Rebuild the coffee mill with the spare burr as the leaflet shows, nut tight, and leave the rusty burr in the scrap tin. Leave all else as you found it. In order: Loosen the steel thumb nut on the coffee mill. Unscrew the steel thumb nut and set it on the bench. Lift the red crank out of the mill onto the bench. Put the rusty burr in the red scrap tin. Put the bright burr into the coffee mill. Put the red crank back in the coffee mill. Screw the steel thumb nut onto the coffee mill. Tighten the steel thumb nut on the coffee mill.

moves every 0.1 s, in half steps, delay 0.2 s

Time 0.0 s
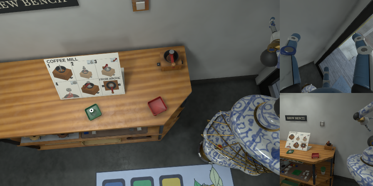C570 R656713399561529574576502435142t500418647i571541647m429541647e675663305

hold
B502503501
B509511504
B517522508
B525533511
B530540513
B534546515
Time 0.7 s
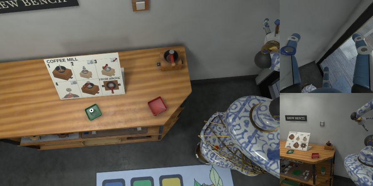C570 R644713397560529575578502437142t500418647i571541647m429541647e664663302

B537549517
B537550517
B535546515
B532542512
B523531511
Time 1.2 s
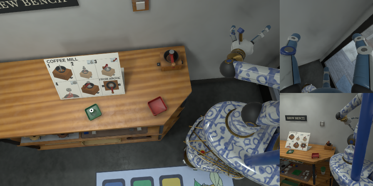C570 R604713390556529578581501442142t500418647i571541647m429541647e636663294

B516521508
B508510504
hold
hold
hold
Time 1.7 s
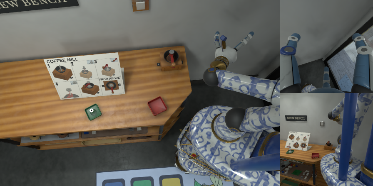C570 R593712383554528580583502444142t500418647i571541647m429541647e626664289

hold
hold
hold
hold
hold
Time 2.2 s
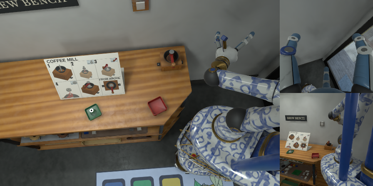C570 R593712384554528580583502444142t500418647i571541647m429541647e626664289

R504502497e474488532
Re485490546
Re489492555
Re488494557
Re488494557
R501502498e485496558
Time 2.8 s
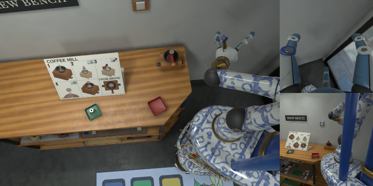C570 R594713384553528580583502444142t500418647i571541647m429541647e632665297

Re485496558
Re484498560
R499502502499500502500t500503500i497498500m503498500e481498558
R481502510495496513500t500509500i492496500m507496500e470492541
R460504520490494527500t500512500i490494500m510494500e460484524
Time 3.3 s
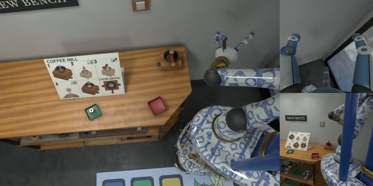C570 R593713384553529580583503444142t500418647i571541647m429541647e639669312

R442512528487492538500t500511500i491495500m509495500e458484523
R430522538483488550500t500508500i491495500m509495500
R429528540480488555500t500506500i491495500m509495500
R430534538477490556500t500505500i491495500m509495500
R431540536475492557500t500505500i491495500m509495500e471496541
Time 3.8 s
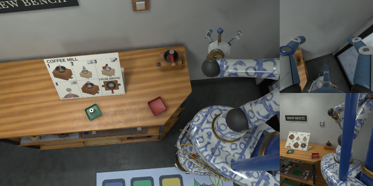C570 R578716392535552578582523448117t500433647i557533647m442533647e637670318

R430548538471494555500t500506500i491494500m509494500e472502553
R429556540468498553500t500507500i491494500m509494500e462504564
R428564541463502548500t500508500i490494500m510494500e455510578
R425574544457508543500t500508500i490494500m510495500e441520603
R425580544455510535500t500508500i490494500m510494500e432538625
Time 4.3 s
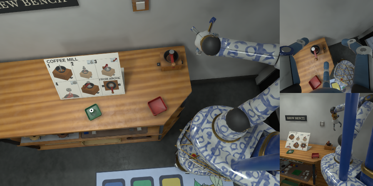C570 R558730402501580560566544440091t500442647i544525647m456525647e634672331

R424588541453514520500t500508500i489494500m511494500e418560638
R428598539452516509500t500509500i489494500m511494500
R434604535456516497500t500512500i495497500m506497500
R444604529461516488500t500512500i495497500m505497500
R461592518471512487500t500513500i497498500m503498500
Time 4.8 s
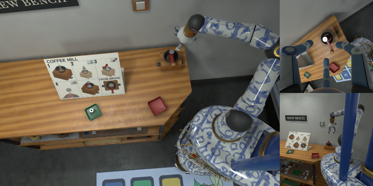C570 R537753413489597522549524416059t500455647i529517647m470517647e616687361

R478574507481508490500t500506498i491495497m509495497
R493546501490504493500t500520493i473485487m527485487
R498524499496502495500t500504500i500501500m501500500
R501510498t500511497i490495496m510494496
Rt500494504i514508506m486508506
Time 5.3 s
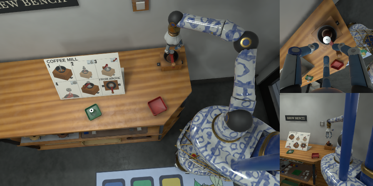C570 R529771416500600501542501409021t500475644i513508642m487508642e602700373

Rt500495502
hold
hold
hold
hold
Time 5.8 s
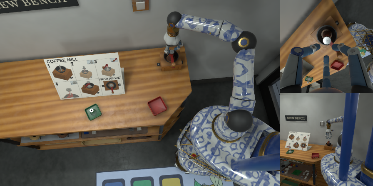C570 R529772417500600500542500409040t500471647i524514646m476514646e602700373

hold
hold
R505500496
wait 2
R504502497
Re469510507
Re457490496
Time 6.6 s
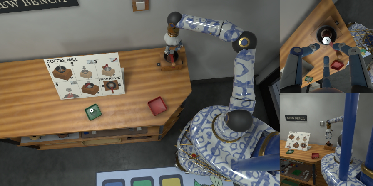C570 R529772416500600500542500409041t500471647i525514647m475514647e602700373

R504498497e448476484
Re444476482
R504498500e443482484
Re443486484
Re450496492
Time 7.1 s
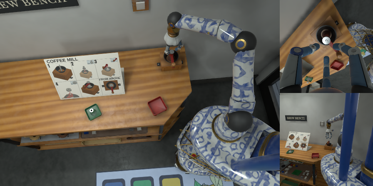C570 R529772416500600500542500409042t500471647i525514647m475514647e596691366

R504498497
hold
hold
hold
R511516506
R516534513e493548539
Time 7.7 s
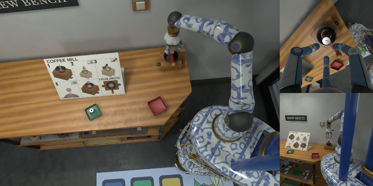C570 R529772416500600500542500409042t500471647i525514647m475514647e592687363

R512548511e499560549
R505554503e498562546
R502546496e493556539
R502532496e487544529
R504514497
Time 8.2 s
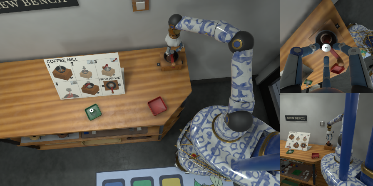C570 R531782419500600500542500409042t500471647i525514647m475515647e596696370

hold
hold
Rt500503500i498498500m502498500
Rt500505500i496497500m504497500
Rt500505500
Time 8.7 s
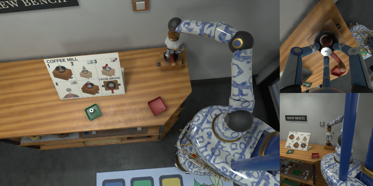C570 R531785419500600500542500409041t500471647i525514647m476514647e597697371

Rt500505500i495498500m505498500
Rt500505500i495498500m505498500
Rt500505500i495498500m505498500
Rt500505500i495497500m504497500
Rt500501499i499499499m501499499
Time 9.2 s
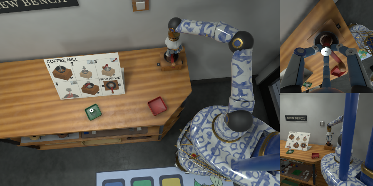C570 R531785419500600500542500409027t500479647i518511647m481511647e597697371

Rt500507497i492495496m509494496
Rt500513494i484491491m516490491
Rt500517492i479488488m521487488
R502502496500488500500i480488488m520488488e485534519
R502500496500474500500
R501500498497454501500i482488489
R501500498497432501500
R502500496500412500500
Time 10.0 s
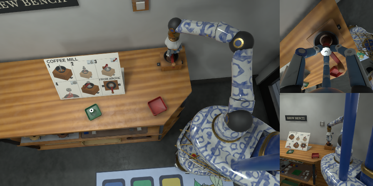C570 R531785419500600500554500416022t500481646i516510646m483510646e599700372

R502500496500398500500
R502500496499392502500
R502500496499390502500e485538519
R502500496500390500500e476528515
R500500496498388499500
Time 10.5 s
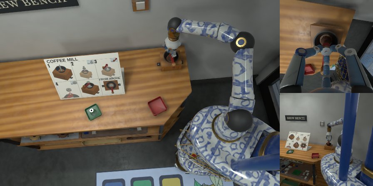C570 R531785419500600500599500488022t500481646i516510646m484510646e603706376

R502500496497390501500e479536518
R502500496499390502500
R500502496500390500500
R500502496498390499500e476536515
R500500496498390499500i482486489
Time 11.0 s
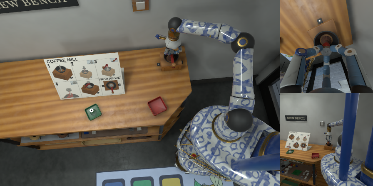C570 R531785419500600500561500579022t500481646i516511646m484510646e605711378

R500500496499388502500
R502502496499390502500
R502502496498390499500e477530510
R500500496498390499500
R500500496500392500500
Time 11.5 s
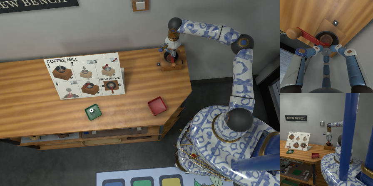C570 R531785419500600500464500593022t500481646i516511646m483510646e607716380

R497502492500408500500e476582524
R499502493500446500500i484486489e476618528
R500502496
R500502496500498500500
hold
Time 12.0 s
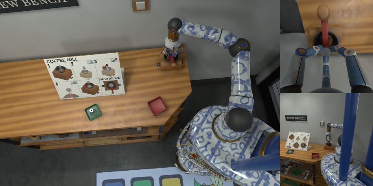C570 R531785419500600500410500544022t500480646i514510646m482509646e608732384

Ri486486490m522490488
hold
Rt500512495i489490493m517492492
R500502496500504500500t500504498i496496498m506497498
R500502496500512500500t500499500i500501500m499500500e470496502
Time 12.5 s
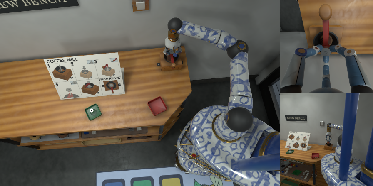C570 R531785419500600501410500543022t500480646i515510646m482509646e608732384

R501502494500534500500t500499500i501501500m499500500e471474499
R503502495500558500500t500499500i501501500m499501500e470450493
R504500497499580502500t500498500i502502500m499500500e466434487
R504498500501596503500t500496500i504502500m497500499e465448489
R504498500502604501500m498499499
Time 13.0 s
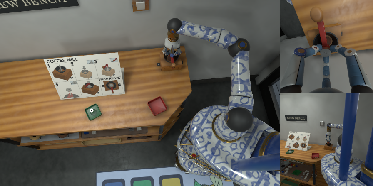C570 R531785418501600500427500569028t500478647i516511646m479513647e607721381

R503500499502606501500t500498500i504502500
R504500497499602502500
R504500497500604500500i503501501m500501500e469494499
R503500499502604501500
R503500499502602501500
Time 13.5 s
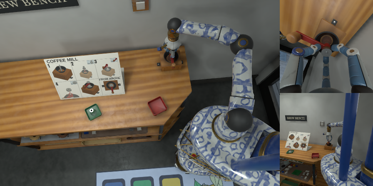C570 R531785418501600500514500599035t500474647i521513646m477512647e606714379

R504500497502604501500e467494498
R504500497500604500500
R504500497502602501500
R504500497502602501500e465492497
R503500499502604501500
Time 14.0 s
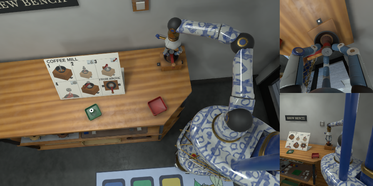C570 R531785418501600499590500545036t500474647i522513647m477513647e604709377

R501500498500604500500
R504500497500604500500
R504500497502604501500
R504500497502604501500
R503500499500602500500
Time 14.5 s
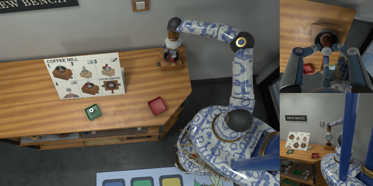C570 R531785418500600499587500452036t500474647i522513647m477513647e602703375

R503500499500602500500
R504500497502602501500e459494496
R504500497503602499500e464502499
R501498498500602500500
R503500499500602500500e476522512
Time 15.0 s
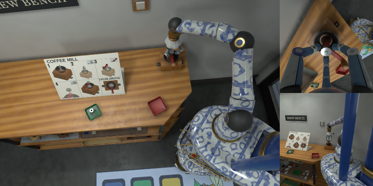C570 R531785418500600500510500400036t500474647i522513647m477513647e599699372

R504500497502604501500
R504502497502604501500e481524515
R503500499500594500500
R503500499500560500500
R502500496500522500500
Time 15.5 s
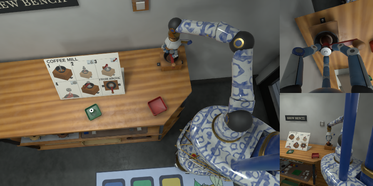C570 R531785418500600500425500434036t500474647i522513647m477513647e599698372

hold
hold
Rt500503500i497498500m503499500
Rt500506500i495497500m505498500
hold
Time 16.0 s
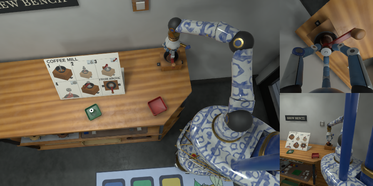C570 R531785418500600500414500449036t500474647i522513647m477513647e598698371

Rt500506500i495497500m504497500
R501500498502498501500t500501500i495497500m504497500
R501500498502494501500t500502499i499499499m501499499
R503500499500474500500t500506497i493496496m506496497
R503502499499452502500t500512495i488493493m512494494
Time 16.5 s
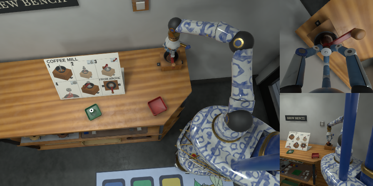C570 R531785418500600501415500448026t500479648i517510648m482511647e598698371

R501502498499424502500t500514494i485491492m516491492
R501500498500400500500i485491492
R501500498500392500500e486540522
R500500496500390500500
R500500496500388500500
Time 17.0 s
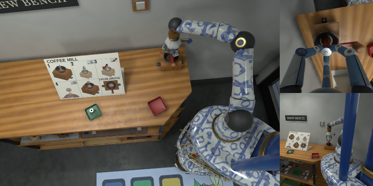C570 R531785419500600500462500407023t500481647i516509646m483510646e602703374

R500500496497390501500
R500500496497390501500e481538519
R500500496500390500500
R501500494500388500500
R501500494497390501500
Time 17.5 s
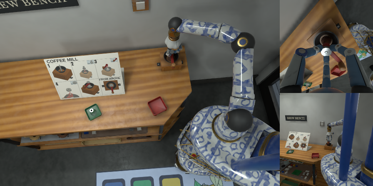C570 R531785419500600500560500420023t500481647i517509646m483510646e605709377

R501500494497390501500
R499500493500390500500e476532512
R499500493500390500500
R501500494498388499500
R501500494497388501500i484493492
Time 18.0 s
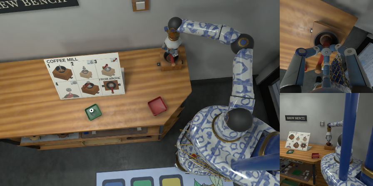C570 R531785419500600500600500509023t500481646i517509646m483511646e606715380

R501500494497390501500e470508505
R503500495500390500500
R503500495500392500500e474516507
R503500495498390499500e470510505
R502500496498388499500e469508504
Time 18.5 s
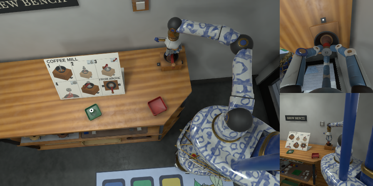C570 R531785419500600501543499590023t500482646i516511646m483511647e607717380

R502500496500388500500
R502500496499390502500
R502500496497390501500
R501500498498392499500
R498502495500406500500e472586524
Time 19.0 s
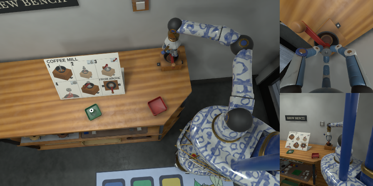C570 R531785418500600500445500584023t500481646i515511646m481510647e608719381

R498500495500446500500e472602524
Ri489492493m518493491
hold
hold
R502500496500500500500
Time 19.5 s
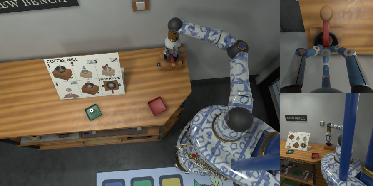C570 R531784418500600500410500543023t500481647i514510646m480509647e608733384

hold
hold
hold
R502500496500500500500
hold
hold
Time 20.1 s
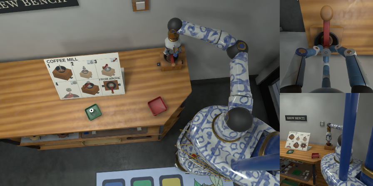C570 R531785418501600501409500542023t500481647i515510646m481510647e608733384

hold
Ri489492494m517493492
R500500496499506502500t500506498i495496498m508496497
R498500495499514502500t500499500i500501500m500499500e473488499
R498500495501534503500i501501500m499500500e472464497
R500500496502558501500t500498500i502501500m499501500e470448493
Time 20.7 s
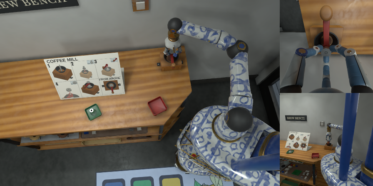C570 R531784418500600500411500546024t500480647i515510646m480511647e608731384

R503502499500580500500t500498500i502502500m499501500e464438488
R504500500500596500500t500497500i503502500m498500499e463452489
R505498498502604501500t500496500i505502500m497500499
R505500498501602503500
R503500499501604503500m500501500e469496499
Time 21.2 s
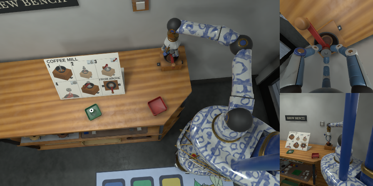C570 R531785418501600501466500594032t500476647i518512646m477513647e606716380

R503500499502604501500i502501501m501500500
R502500496500602500500
R504500497500604500500
R504500500502604501500e466492500
R504500497502604501500
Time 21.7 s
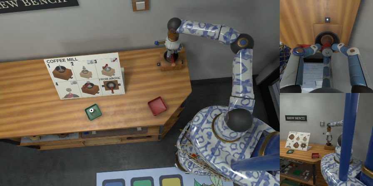C570 R531785418501600500558500581036t500475647i522513647m477513647e605712378

R504500497502602501500
R503500499500604500500e462496498
R501500498500602500500
R502500496502602501500
R504500497502602501500
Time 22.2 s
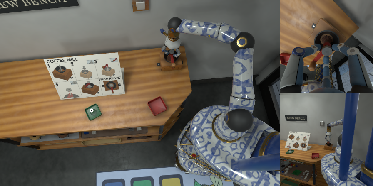C570 R531785418501600499600499498036t500475647i522513647m477513647e602706376

R505498498502604501500
R503500499500604500500
R503500499500604500500
R503500499502604501500e460498499
R504500497502602501500
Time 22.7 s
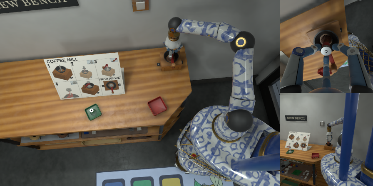C570 R531785418500600499555500416036t500475647i522513647m477513647e601702374

R502498496500602500500e470510505
R502500496500602500500
R503502499500602500500e474520511
R503500499502604501500e477522513
R504500497502604501500e479524514
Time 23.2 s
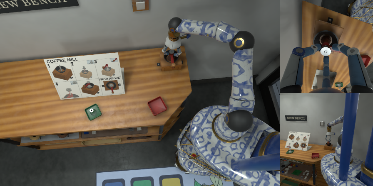C570 R531785418500600500464500407036t500475647i522513647m477513647e598698372

R504500497500594500500
R504500497500560500500
R501500498500522500500
hold
hold
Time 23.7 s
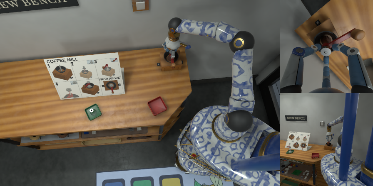C570 R531785418500600500414500449036t500475647i522513647m477513647e598698371

Rt500504500i497498500m503499500
Rt500506500i495497500m504498500
Rm504498500
Rt500501500i495497500m504497500
R504500497500498500500t500500499i495497500m505497500
R502500496500494500500i495497500m500500499
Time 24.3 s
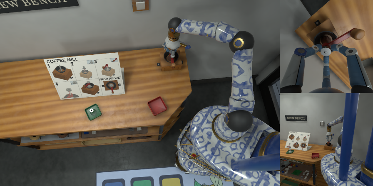C570 R531785418500600500414500448028t500478648i518511647m480512647e598698371

R504502497500476500500t500504499i498499499m502499499
R504502497500452500500t500509497i493496496m508496496
R503500499499424502500t500512496i490493494m513493494
R501500498499400502500i490491494m514493494e490538524
R501500498499392502500t500511495i489490493m514493493
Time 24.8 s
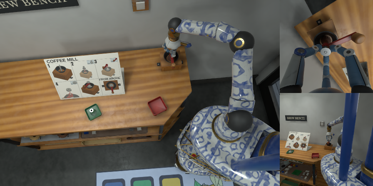C570 R531785418500600500431500428024t500479647i515510647m481510647e600700373

R499500497500390500500t500512495i487490492m514492493
R499500497500390500500t500513494i486490491m514491493
R500500496499390502500i485490491e484538518
R500500496499390502500m513491493
R500500496499390502500
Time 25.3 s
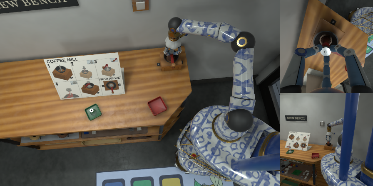C570 R531784418500600500524500403023t500479647i515509647m484510646e604706376

R498500495499392502500
R498500495500390500500e476536516
R497500494500390500500
R497500494497388501500
R499500493497388501500
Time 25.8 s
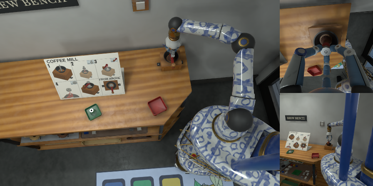C570 R531784419501600500595500469023t500480646i515510647m484511646e606712379

R499500493500390500500i485488491m512490493e474528511
R497500492500388500500
R497500492497388501500e469516507
R499500493497390501500e468508506
R500500491498390499500
